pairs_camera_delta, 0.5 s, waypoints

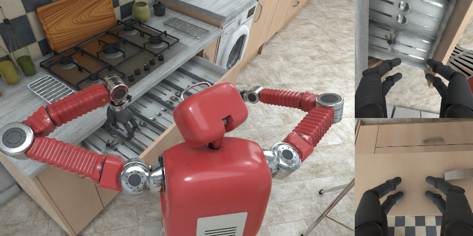R 220 -113 1419, -69 1 73, -60 56 -57, 51, tips 18 -33 147, 18 33 146, -18 33 146, -18 -32 147. L -226 58 1042, -6 68 73, 93 31 -22, 54, tips 19 35 147, 18 -35 147, -18 -35 147, -18 35 147. Camera 1021, 5 -68 -73

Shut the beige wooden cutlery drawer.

R: position x=-96 y=-57 z=+47 rotation rx=+0.0 ry=+0.3 rz=+0.1 grip=+1 thumb thumb_x=+0 thumb_y=+0 thumb_z=+0 index index_x=+0 index_y=+0 index_z=+0 middle middle_x=+0 middle_y=+0 middle_z=+1 ring ring_x=+0 ring_y=+0 ring_z=+0 | L: position x=+0 y=+0 z=+1 rotation rx=-0.1 ry=+0.0 rz=+0.0 grip=+1 thumb thumb_x=+0 thumb_y=+0 thumb_z=+0 index index_x=+0 index_y=+0 index_z=+0 middle middle_x=+0 middle_y=+0 middle_z=+0 ring ring_x=+0 ring_y=+0 ring_z=+0
